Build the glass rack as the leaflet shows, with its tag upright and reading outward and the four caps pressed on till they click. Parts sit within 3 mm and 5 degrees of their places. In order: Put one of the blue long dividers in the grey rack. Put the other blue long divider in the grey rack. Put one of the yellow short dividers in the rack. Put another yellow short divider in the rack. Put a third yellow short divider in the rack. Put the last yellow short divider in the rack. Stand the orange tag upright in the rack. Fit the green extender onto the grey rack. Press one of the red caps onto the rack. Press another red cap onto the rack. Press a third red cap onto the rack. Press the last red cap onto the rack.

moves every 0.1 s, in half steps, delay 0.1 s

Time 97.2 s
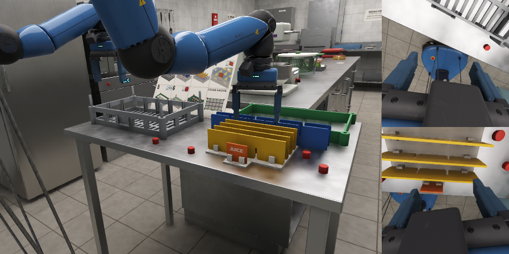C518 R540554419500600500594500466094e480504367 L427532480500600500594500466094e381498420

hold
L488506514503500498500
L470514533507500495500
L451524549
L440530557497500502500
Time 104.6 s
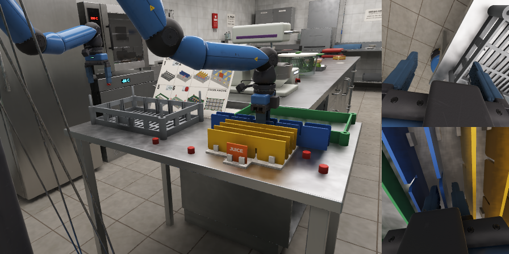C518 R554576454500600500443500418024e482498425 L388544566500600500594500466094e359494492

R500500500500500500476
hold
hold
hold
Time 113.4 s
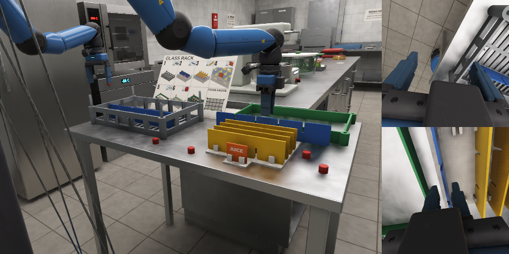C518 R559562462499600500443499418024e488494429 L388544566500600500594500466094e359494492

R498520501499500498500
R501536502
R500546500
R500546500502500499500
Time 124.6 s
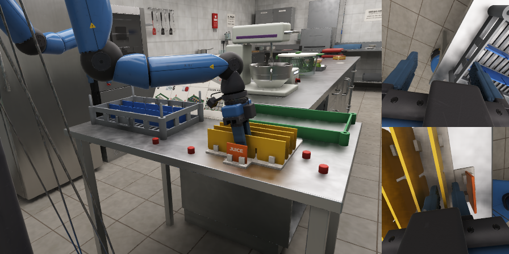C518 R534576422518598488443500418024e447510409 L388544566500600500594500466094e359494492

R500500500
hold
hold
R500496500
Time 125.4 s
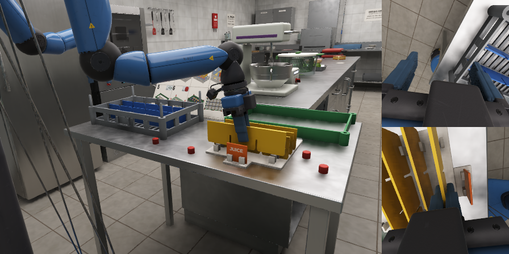C518 R533565422518598488443501418008e446510409 L389544566500600500594500466094e359494492

R475418527498494501500
R460428545498490501500
R443442564500484500500
R430452581500478500500
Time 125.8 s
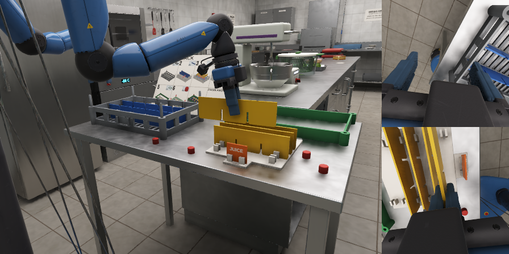C518 R525549432519598489450500414008e442510408 L388544566500600500594500466094e359494492

R421464589500472500500
R419474593500468500500
R417484594500466500500
R417490594500462500500
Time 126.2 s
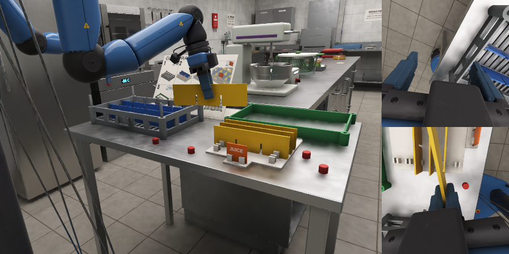C518 R507542451523597493470500404008e438510405 L388544566500600500594500466094e359494492

R417494594500460500500
R415498596500458500500
R415500598502456499500
R415500598502456499500
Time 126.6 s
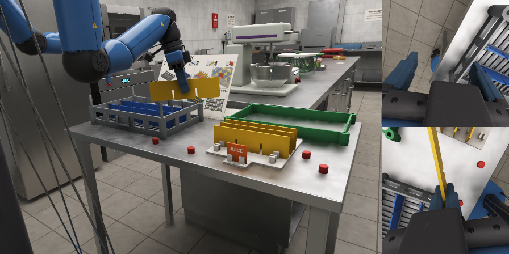C518 R489541472525597500501499400008e439510405 L388543566500600500594500466094e359494492

R417500597501456502500
R414502597501456502500
R414502597502456499500
R415500598502456499500
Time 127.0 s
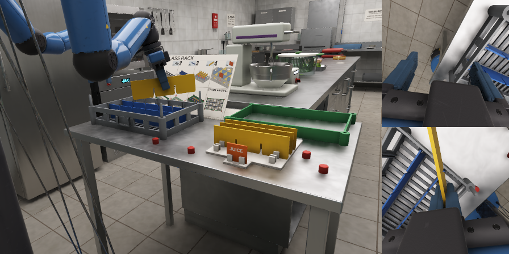C518 R470541492525596508534499406008e442510413 L388544566500600500594500466094e359494492

R414502597503458500500
R414504597503460500500
R412504598502460499500
R414506597502462499500
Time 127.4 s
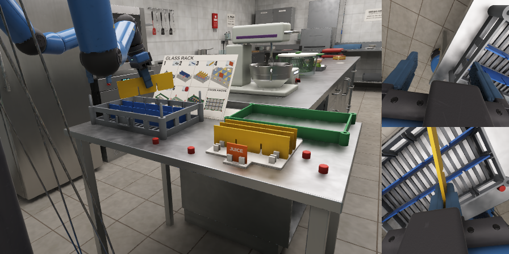C518 R451542513522596516560499420008e441508427 L388543566500600500594500466094e359494492

R414510597502466499500
R414514594503468500500
R416522590501472502500
R423530583501478502500
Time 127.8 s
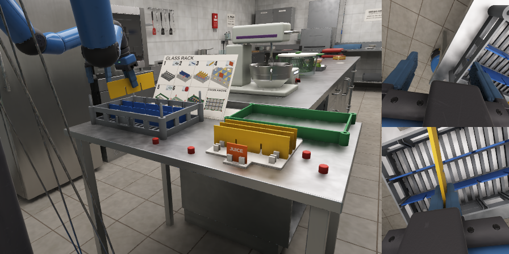C518 R433546533518596521577499437008e435502443 L388544566500600500594500466094e359494492

R445536561503484500500
R466538536
R486524515501496502500
hold
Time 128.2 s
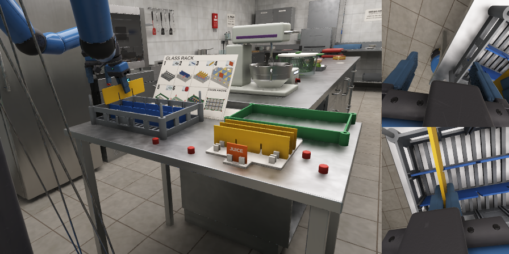C518 R424553542517596523582500442008e432499451 L388544566500600500594500466094e359494492

R499500498
hold
R500500500
hold
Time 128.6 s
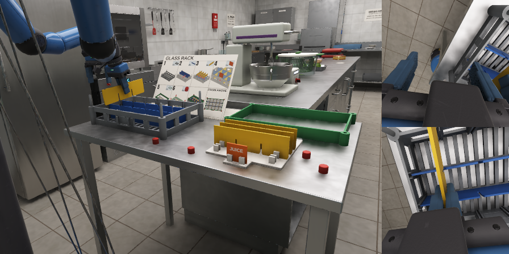C518 R424553542516596523582500443008e432499451 L388543566500600500594500466094e359494492

R501508502500500500504
R501522502
R500526500499500498500
R498522497
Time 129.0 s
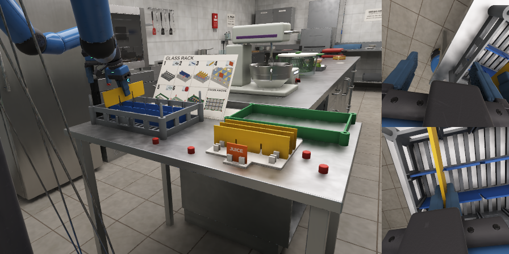C518 R424557543517596523582499443008e432498451 L388544566500600500594500466094e359494492

R497520495
R499524496498500501500
R500538500496500505500
R502562503491500509500
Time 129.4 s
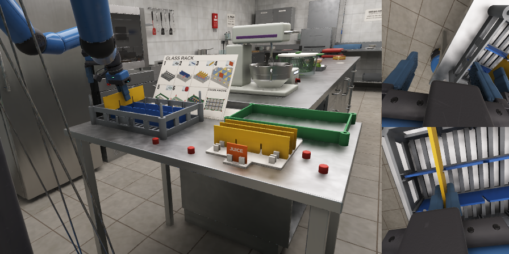C518 R424563542515597521582499443008e432498452 L388543566500600500594500466094e359494492

R502568503490500507500
R501556502
R500536500
hold
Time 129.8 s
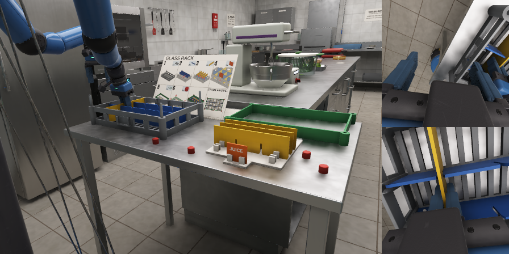C518 R424576543513598517582499443008e431494458 L388544566500600500594500466094e359494492

hold
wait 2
R500502500500500500516
hold
hold
